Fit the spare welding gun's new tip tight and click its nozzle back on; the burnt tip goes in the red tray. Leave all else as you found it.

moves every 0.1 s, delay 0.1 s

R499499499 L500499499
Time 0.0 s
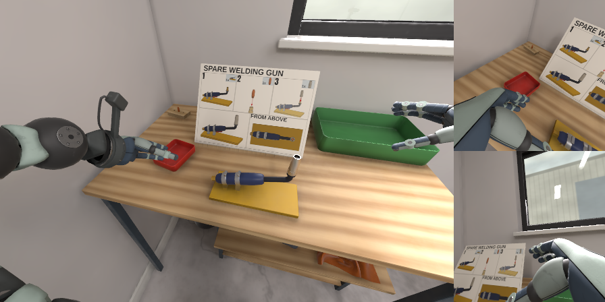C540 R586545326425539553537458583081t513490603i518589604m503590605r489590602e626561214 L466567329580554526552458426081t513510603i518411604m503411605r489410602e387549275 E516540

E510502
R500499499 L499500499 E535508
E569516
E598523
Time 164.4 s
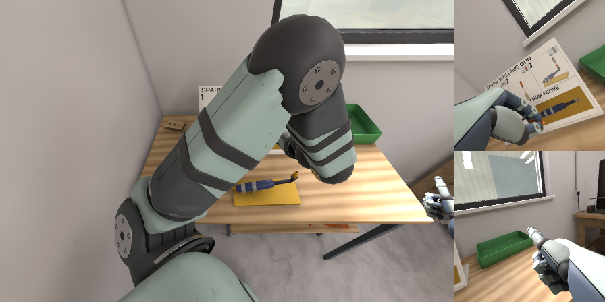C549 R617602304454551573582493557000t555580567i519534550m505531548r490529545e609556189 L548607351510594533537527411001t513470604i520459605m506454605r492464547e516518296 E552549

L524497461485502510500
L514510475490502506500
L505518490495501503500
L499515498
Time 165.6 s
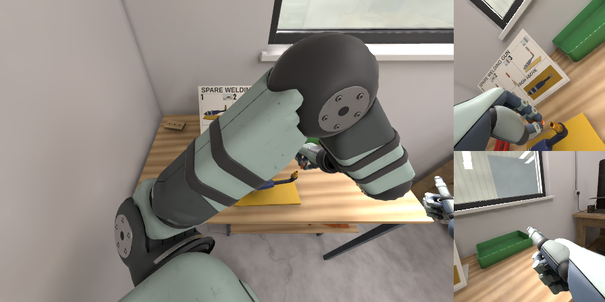C549 R617602304454551573582493557000t555580567i519534550m505531548r490529545e609556189 L559609334496599511531512406001t513470604i520459605m506454605r492464547e521520290 E552549

Lm498510494
hold
hold
L501505501497499504500t500492498i499502499m500508496
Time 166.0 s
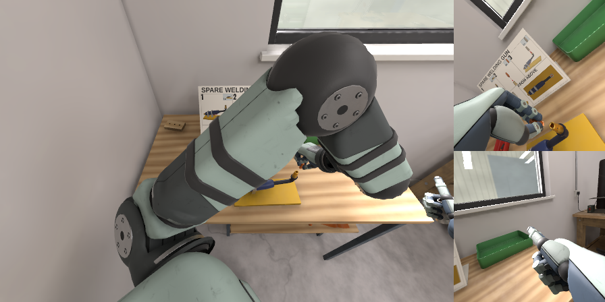C549 R617602304454551573582493557000t555580567i519534550m505531548r490529545e609556189 L558610334496599511531512406000t513470604i520459605m504455605r492464547e521520290 E552549

L502511503493499507500
L503513504492499508500
L501513504493500507500
L498510504496500505500
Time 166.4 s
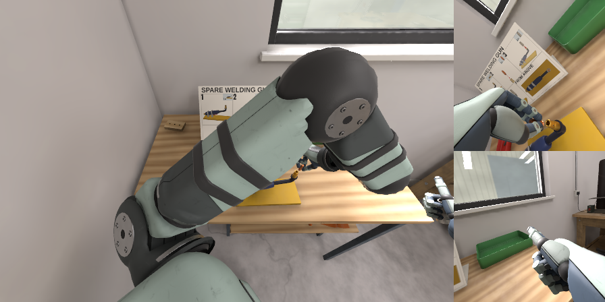C549 R617603304454551573582493557000t555580567i519534550m505531548r490529545e609556189 L560614335487599502532506405000t513469604i520459605m504455605r492464547e525526292 E552549

L494507503
L494504502
L495503502
L496502501
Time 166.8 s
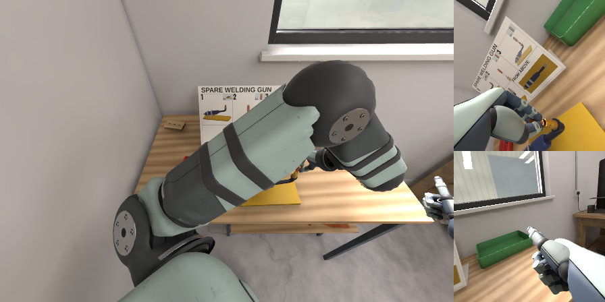C549 R617602304454551573582493557000t555580567i519534550m505531548r490529545e609556189 L558617336484599500532505405000t513469604i520459605m504455605r492464547e526527293 E552549

Lt498492497i499503499
hold
hold
L498500500500502500500
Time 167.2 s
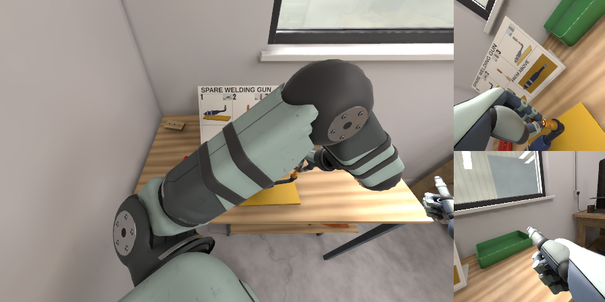C549 R617603304454551573582493557000t555580567i519534550m505531548r490529545e609556189 L558617337484599500532505405000t513469604i520459605m504456605r492464547e526527294 E552549

L499501500500505500500
R498499500 L499501499500511500500
L498500499500518499500e491491506
L498500499500532498500
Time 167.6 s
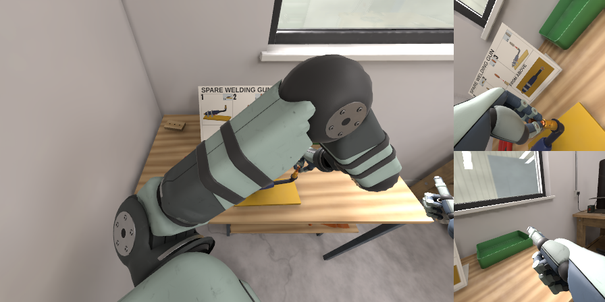C549 R617602304454551573582493557000t555580567i519534550m505531548r490529545e609556189 L558617337484599501520505402000t513469604i520459605m504455605r492464547e525526294 E552549

L498500499500544498500
L497500499500550498500
L497500500499551498500
L498500500499550499500
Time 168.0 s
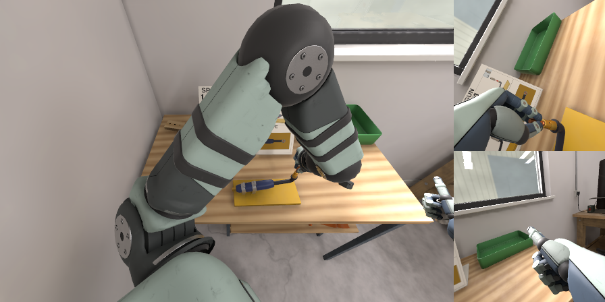C549 R617603305454551573582493557000t555580567i519534550m505531548r490529545e609556190 L558618336490599509458504409000t513469604i520459605m504456605r492464547e514517299 E552549

L498500501499549499500t501491497i498505498m501505498
L497500501499548499500
L497500502499547499500
L498500502499548500500
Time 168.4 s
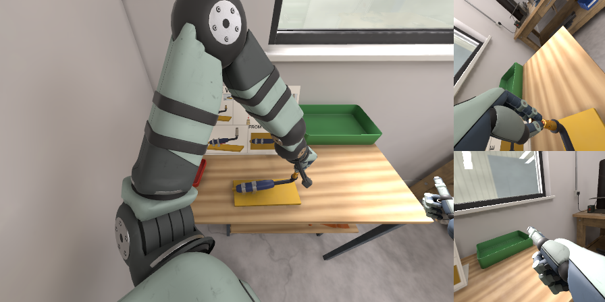C549 R617603304454551573582493557000t555580567i519534550m505531548r490529545e609556189 L558618335499600510409503459000t514469604i520459605m505455605r492464547e494515315 E552549

L498500502499550501500
L498500502499552502500
L498501502499552502500
L498501501499552503500
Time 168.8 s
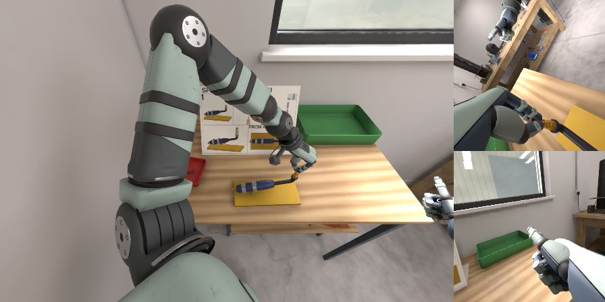C549 R617603304454551573582493557000t555580567i519534550m505531548r490529545e610556189 L559618335504600506405502530000t514469604i520459605m505455605r492464547e482522329 E552549

L498501501499552503500
L498501501500552503500
L498501500501552504500
L498501500501552504500
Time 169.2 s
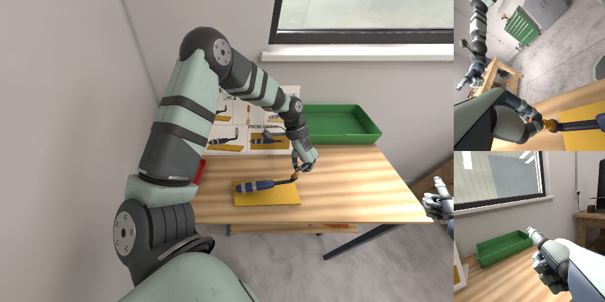C549 R617603304454551573582493557000t555580567i519534550m505531548r490529545e609556189 L558618336505600501452502587000t515468604i520459605m505455606r492464547e490530333 E552549

L498501500501552504500
L497501499502552504500
L497501499502552503500
L497501499502552502500
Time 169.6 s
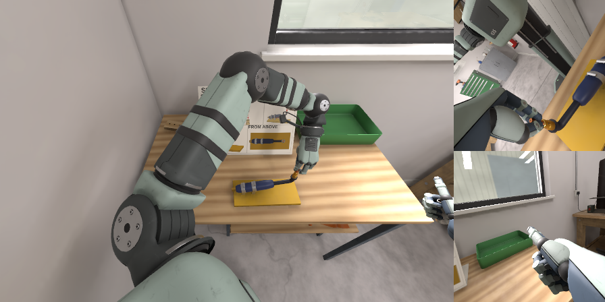C549 R617603304454551573582493557000t555580567i519534550m505531548r490529545e609556189 L558618336502600500525500597000t515469604i520459605m505455605r492464547e507538330 E552549

L496501499502552502500
L497501499502552502500
L497501500502551502500
L497499500501537502500
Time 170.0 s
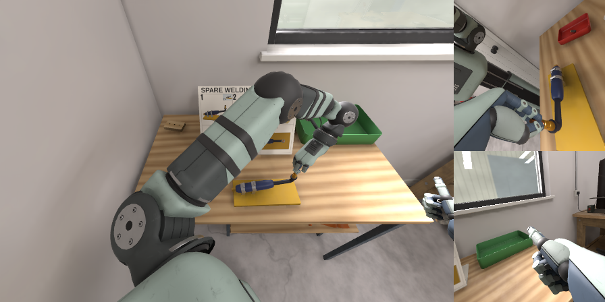C549 R617603304454551573582493557000t555580567i519534550m505531548r490529545e609556189 L558618336502600499589499546000t515470604i520459605m505456605r492464547e524543317 E552549

L497496500501517502500
hold
hold
L497496499502500500500
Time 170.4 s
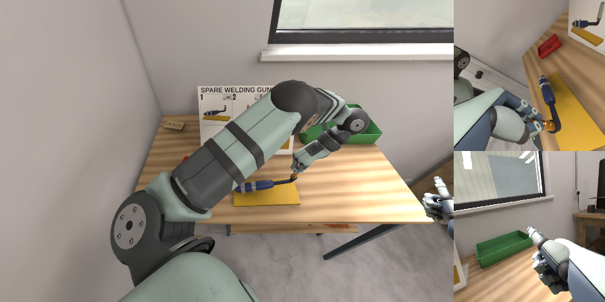C549 R617603304454551573582493557000t555580567i519534550m505531548r490529545e608556189 L557617336501600498595500532000t515470604i520459605m505456605r492464547e526543314 E552549

hold
hold
L498499499501496501500i498505498
L499501499501489501500t499492498i499503499m500503498r500500501
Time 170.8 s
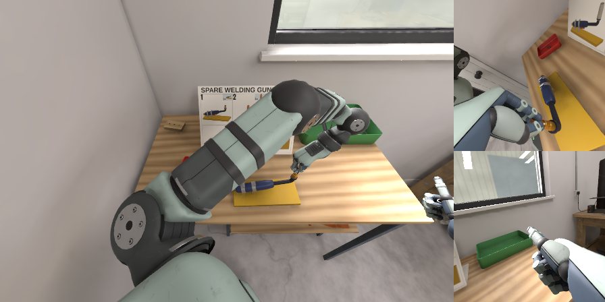C549 R617603304454551573582493557000t555580567i519534550m505531548r490529545e608556188 L558617336501600499595499532000t515470604i520460605m505456605r492464547e526543314 E552549

L499501500501471500500t498499499i501495500m500497499r500501504
L499501500501454500500t498505500i501490500m500491500r500500506
L498501500500445500500t498506500i501486501m500490500r500502507
L498500500499443500500t499506501i501486501m500491501
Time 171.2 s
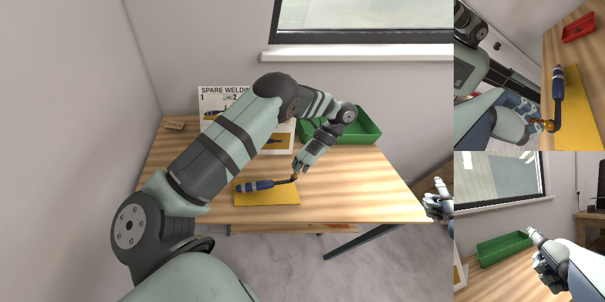C549 R617603304454551573582493557000t555580567i519534550m505531548r490529545e609556189 L558618336501600500569499572008t513472604i520454605m505450605r492465552e520543321 E552549

L498499500499443500500i499493500m500497500
L498499500499444500500t500501500i499498500
L499498500500444499500i499501500
L499498499500444499500
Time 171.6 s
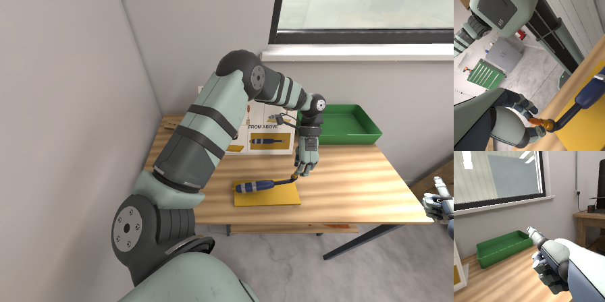C549 R617603304454551573582493557000t555580567i519534550m505531548r490529545e609556189 L558618336500600500482500598019t513476604i520445606m505445605r492466555e501535331 E552549

L499499499499444499500e460482505
L499499500499445499500
L499499500500445499500
L500499500500444499500
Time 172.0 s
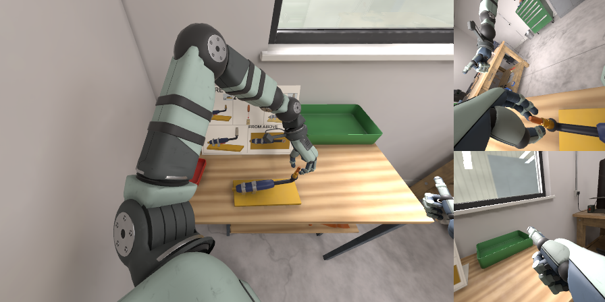C549 R617602304454551573582493557000t555580567i519534550m505531548r490529545e609556189 L558618336500600500422500562018t513476604i520445606m505445605r492466555e489528332 E552549

L500499499500444499500
L500499499500445499500
L500499499500446499500
L501498499499446499500e526486476
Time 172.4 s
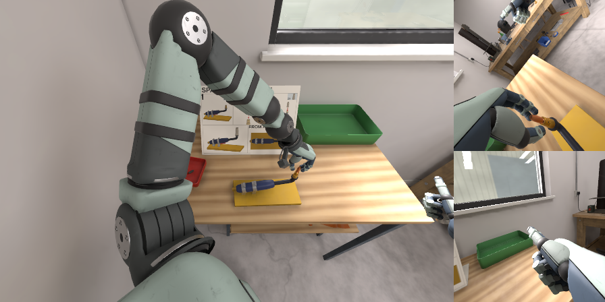C549 R617602304454551573582493557000t555580567i519534550m505531548r490529545e609556189 L558618336500600500401500486018t513476604i520445606m505445605r492466555e483520327 E552549

L501498498499447499500e532493480
L501499498499448499500
L500500499499447499500
L500500499500445500500
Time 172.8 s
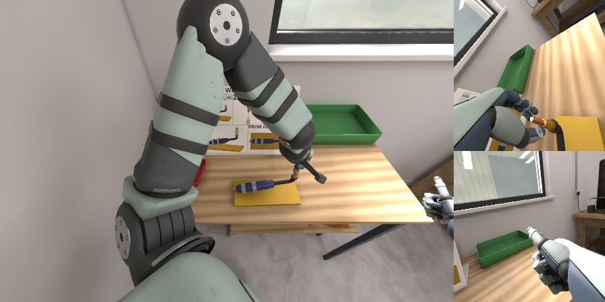C549 R617603304454551573582493557000t555580567i519534550m505531548r490529545e609556189 L558618336500600499447500415018t513476604i520445606m505445605r492466555e501516312 E552549

L499500499500444500500
L499499499499444499500
L498500500499443499500
L498500500499444500500
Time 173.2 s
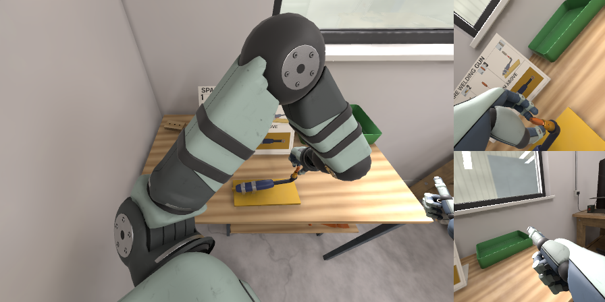C549 R617603305454551573582493557000t555580567i519534550m505531548r490529545e609556190 L558618336500600500515500401018t513476604i520445606m505445605r492466555e514520303 E552549

L498500500500460500500
L499500499500483500500
hold
hold
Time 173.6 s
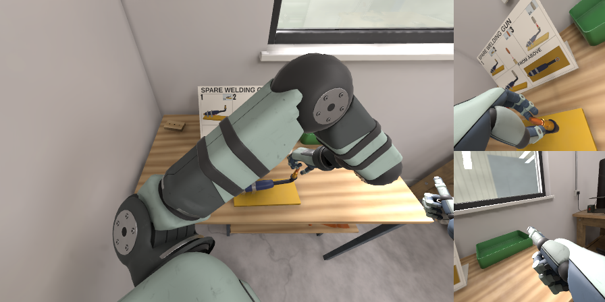C549 R617603304454551573582493557000t555580567i519534550m505531548r490529545e608556189 L558618336500600500558500419018t513476604i520445606m505445605r492466555e524528300 E552549

hold
hold
Lt500499500i500503500m500502500
L499500501500502500500t500496500i500506500m500504500
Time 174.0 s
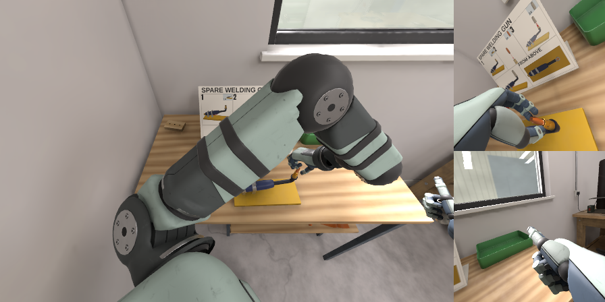C549 R617603304454551573582493557000t555580567i519534550m505531548r490529545e609556189 L558618336500600500558500419018t513476604i520445606m505445605r492466555e524528300 E552549

Lm500504500
L497499500500503499500t500496500i500506499m500505500
L497499499500504500500t500496500i500506500m500505500
L498499500500505500500i500505500m500505500
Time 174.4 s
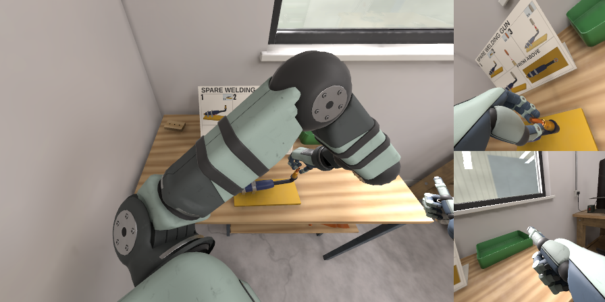C549 R617603304454551573582493557000t555580567i519534550m505531548r490529545e609556189 L558618336500600500555500416008t513472604i520452605m505450605r492466555e524527300 E552549

L499500500500508500500t500496500i500499500m500505500
L499500500500515500500t500501500i500499499m500505500
L499499500500530500500t500498500i499504499m500500499
L498499500500545500500t500494498i499507499m500501498r500500499e473481512
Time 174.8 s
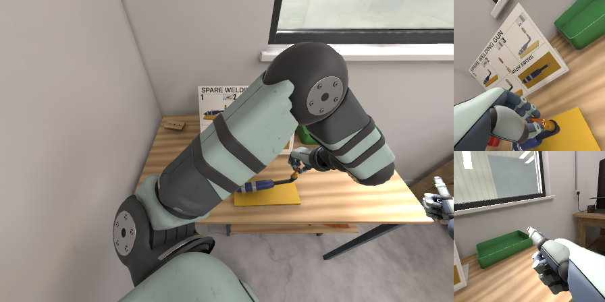C549 R617603304454551573582493557000t555580567i519534550m505531548r490529545e609556189 L558618336500600500539500408004t513471605i520452605m505455606r492466555e521525300 E552549

L498499500501553499500t500494498i499506499r500500498
L498499500501554499500t500494498m500502499r500500497
L499499501501553500500t500494498i499505498m500503499
L499499501501553500500t500493498i499506498m500504499r500500498
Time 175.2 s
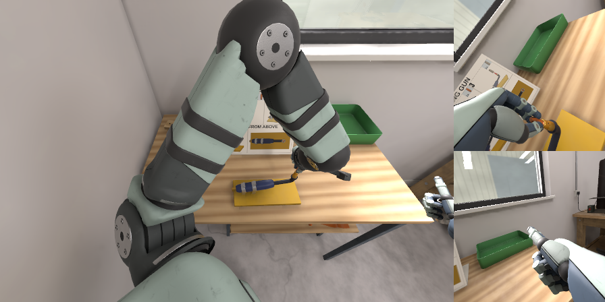C549 R617602304454551573582493557000t555580567i519534550m505531548r490529545e609556189 L558618336500600500464500407002t513469604i520455606m505454605r492466553e508517306 E552549

L498499501501553500500t501492498r500500498e454502536
L498499501501553500500t501493498i499504498m500502499r500500498e460506531
L498499501501553501500t501492497i498505498m500503498r500500498
L499500502501554501500t500491496i498506497r500500498
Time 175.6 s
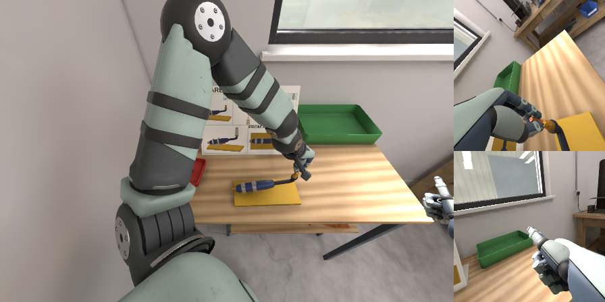C549 R617603304454551573582493557000t555580567i519534550m505531548r490529545e609556189 L558618336500600500409500458001t513469604i521455606m505455605r492466550e490516320 E552549

L499500502501555500500t500490496i498507497m500504498r500499498
L499500501501555500500t500490497
L499500501501555501500r500499499
L499500501501555501500r500499499
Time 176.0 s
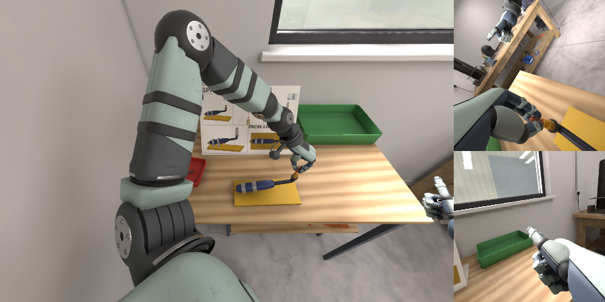C549 R617603304454551573582493557000t555580567i519534550m505531548r490529545e609556189 L559618336501600500406501535001t514469604i521455605m505456604r492465548e483524330 E552549

L499500500501555501500
L498500500501555501500
L498500500501555501500
L498500499501555502500
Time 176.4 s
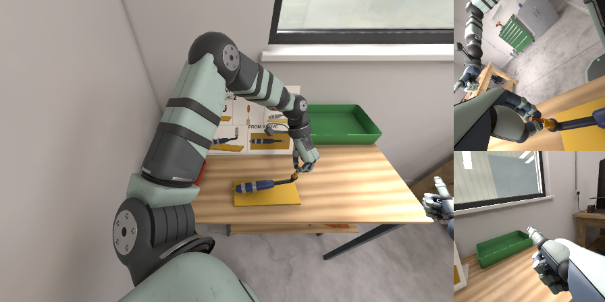C549 R617603304454551573582493557000t555580567i519534550m505531548r490529545e609556189 L558618336502600500469501595001t514468604i521454606m505455605r492464547e498534332 E552549

L498500499502555502500t500492497i497509497r500499499
L498500499502555502500
L497500499501555501500
L497500499501555501500
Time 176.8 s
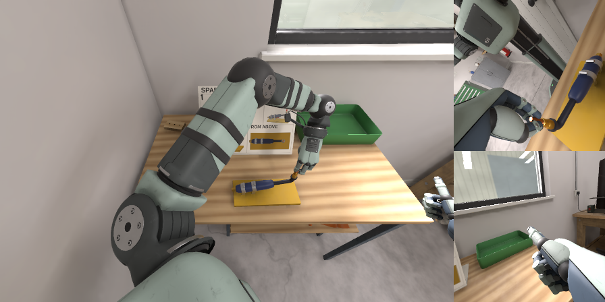C549 R617603304454551573582493557000t555580567i519534550m505531548r490529545e609556189 L558618336501600500538500593001t513468604i521455606m505455605r492464547e510540329 E552549

L497500499501555501500i498508497m500502499
L498500500501552501500
L498500500501534501500t500491497i498507497
L498500500501513500500t500490496
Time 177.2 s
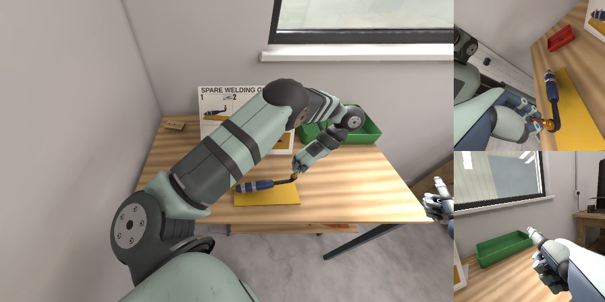C549 R617603304454551573582493557000t555580567i519534550m505531548r490529545e609556189 L558618336500600500591500541001t513469604i521456606m505456604r492464547e524544318 E552549

L498500500500502500500t500492497
Lt500493498i498506498m500501500
Lt500493498i498505498
Lt500494498
